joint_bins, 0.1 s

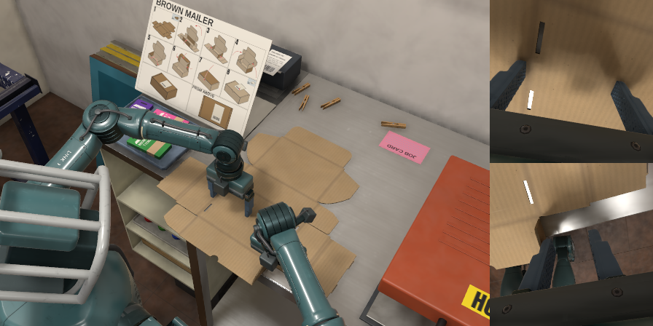R joints 121 62 -98 122 -74 95 -123, 380 -244 71, 14 0 -99, 5 -100 1, 40. L joints 108 9 -100 78 109 -87 72, 477 -13 15, 0 0 -100, 9 -100 0, 100. Torso joints 266. Base. Camera -92 -546 1041, 51 43 -75, 64 -77 0

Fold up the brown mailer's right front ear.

126 122 128 130 127 125 135 92 128 128 128 128 128 128 128 232 128 128 128 128
